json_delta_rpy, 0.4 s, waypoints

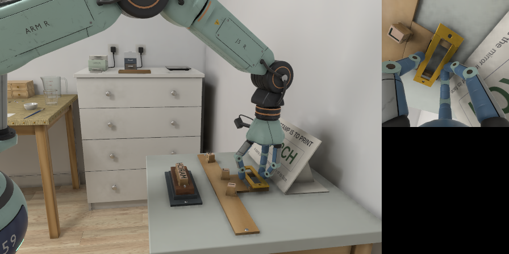R 558 263 26, -1 0 -100, 97 24 -1, 25, tips 0 -50 147, 5 2 146, -5 2 145. Base. Camera 428 -441 351, -7 96 -28, 100 8 2

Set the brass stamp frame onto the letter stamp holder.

{"arm": {"position": {"x": -22.4, "y": -6.4, "z": 47.8}, "rotation": {"roll": 0.0, "pitch": -1.3, "yaw": 0.0}, "grip": 0.23, "thumb": {"thumb_x": 0.0, "thumb_y": 23.7, "thumb_z": -4.6}, "index": {"index_x": -25.0, "index_y": -13.7, "index_z": -20.5}, "middle": {"middle_x": 24.1, "middle_y": -13.2, "middle_z": -19.4}}}
